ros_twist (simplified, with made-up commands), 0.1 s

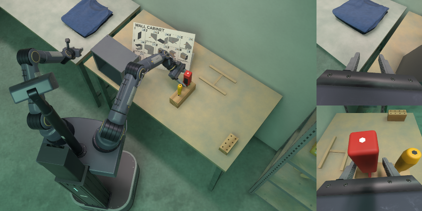R 547 -544 143, -27 -73 -62, -94 35 1, 70. L 672 217 166, 76 2 -64, 2 -100 0, 50. Base. Camera -528 -621 1924, 44 11 -89, 17 -98 -4

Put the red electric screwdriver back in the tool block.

right_twist: {linear: {x: 0.047, y: 0.128, z: 0.051}, angular: {x: 0.00, y: 0.00, z: 0.00}}
right_gripper: {position: 0.070}
left_twist: {linear: {x: 0.000, y: 0.000, z: 0.000}, angular: {x: 0.00, y: 0.00, z: 0.00}}
left_gripper: {position: 0.050}
cmd_vel: {linear: {x: 0.000, y: 0.000}, angular: {z: 0.00}}
